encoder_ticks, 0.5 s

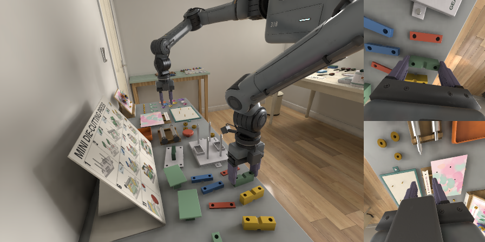R joints 88 49 -114 88 -64 0 39, 500 -346 131, 0 0 -100, 100 0 0, 41. L joints 77 37 -124 109 -53 -22 -106, 341 195 31, 0 0 -100, -99 -12 0, 73. Torso joints 598. Base. Camera 606 572 439, -18 -89 -42, -97 23 -7
3052,2606,747,3050,1315,2043,2493,41,2927,2471,643,3289,1446,1796,843,73,598,0,0,2048

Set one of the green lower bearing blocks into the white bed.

3053,2606,747,3049,1315,2043,2493,41,2969,2481,663,3343,1395,1812,884,62,598,0,0,2048
